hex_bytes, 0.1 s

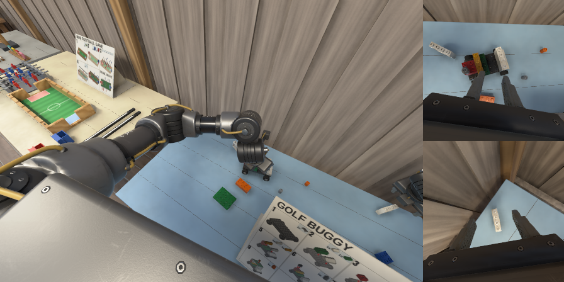R 695 609 217, 48 87 12, 23 0 -97, 74. L 195 591 367, 37 87 33, 67 0 -75, 36. Base. Camera 717, 0 78 63, 100 0 0

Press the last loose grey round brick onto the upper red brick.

8008008008008008005427F38E88AD8048087ECAD0800800800
